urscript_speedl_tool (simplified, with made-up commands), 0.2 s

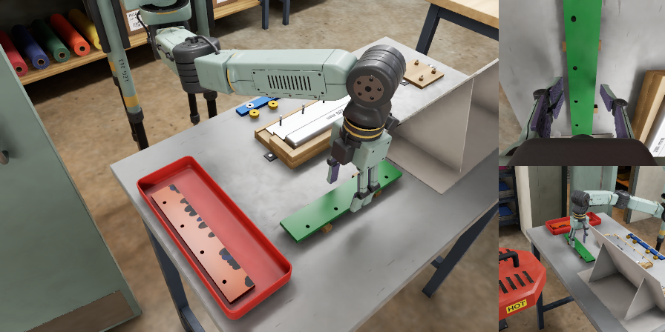R 177 551 463, 0 100 0, -57 0 82, 64. Base. Camera 603, -1 73 69, 100 1 0

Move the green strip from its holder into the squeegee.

speedl(in_tool([0.000, 0.000, 0.057, 0.00, 0.00, 0.00]), a=5)
rq_move(120)
set_base([0.000, 0.000, 0.00])
